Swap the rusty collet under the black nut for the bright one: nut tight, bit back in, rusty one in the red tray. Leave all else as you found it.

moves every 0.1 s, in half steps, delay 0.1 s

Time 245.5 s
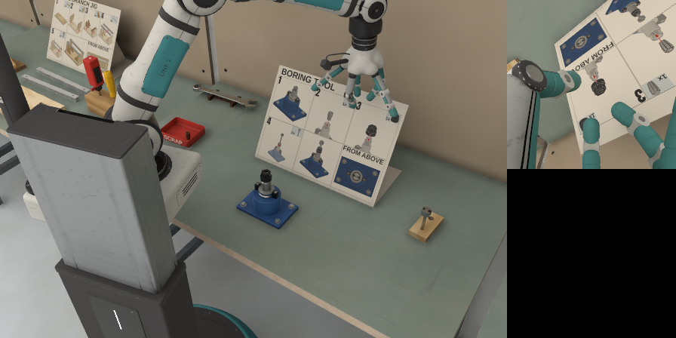C540 R564687531501600500562500579043t500470646i613463629m517524646r482524646l387464629e470596501

R576498397500502500500
R576498397500502500500
R576498397500502500500
R576500397
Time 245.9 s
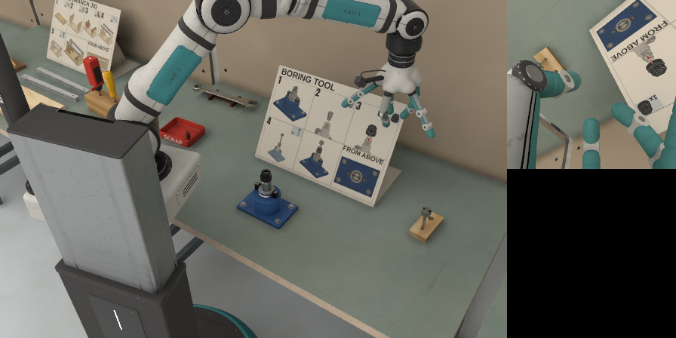C540 R581687509499600500563500578043t500470646i613463629m517524646r482524646l387464629e482604494

R573506400
R567518407501502498500
R553540426
R536558446498502499500
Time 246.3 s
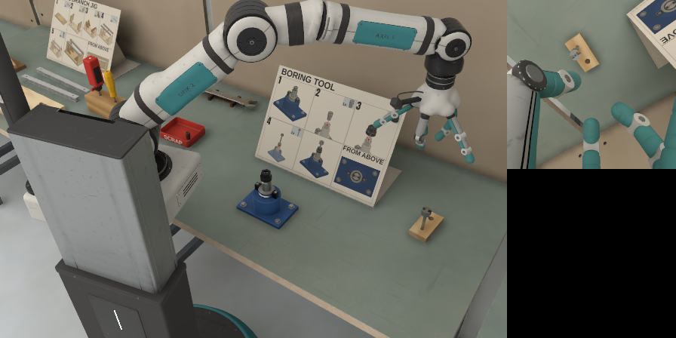C540 R594690491499600501563500577043t500470646i613463629m517524646r482524646l387464629e492614489

R522570469
R510572486
R501572496
R496568499
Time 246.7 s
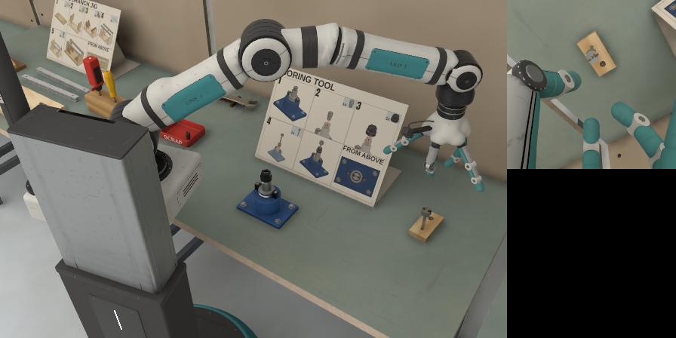C540 R599707486499600500564500577043t500470646i613463629m517524646r482524646l387464629e499624486

R496566499
R498568499501500498500
R498564499
R496560499
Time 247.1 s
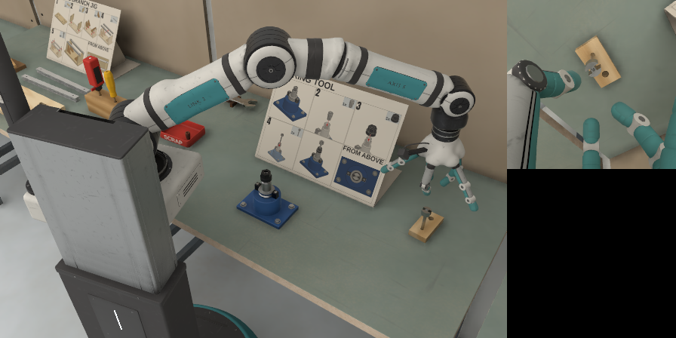C540 R599722485499600500564500577043t500470646i613463629m517524646r482524646l387464629e502628486

R498544499
R498530501
R498516501
R496510499
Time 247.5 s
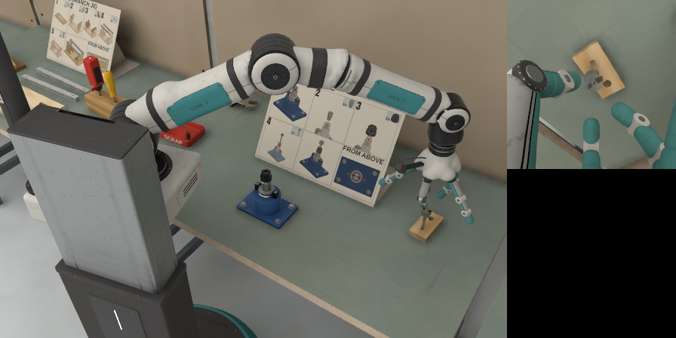C540 R599729486500600500564500577043t500470646i613463629m517524646r482524646l387464629e503631486

hold
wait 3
R498498501
R495498503
hold
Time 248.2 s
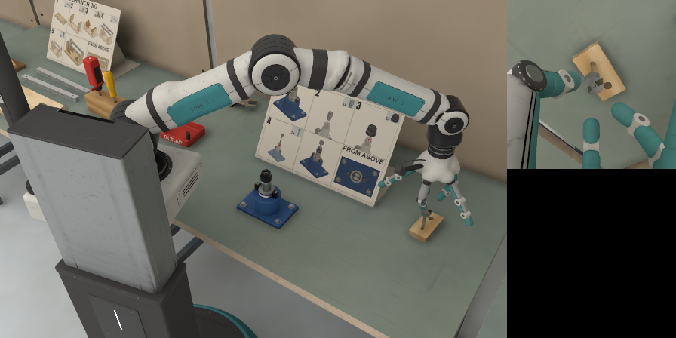C540 R599730486500600500564500577043t500470646i613463629m517524646r482524646l387464629e503631486

hold
hold
R499506502
R501518502
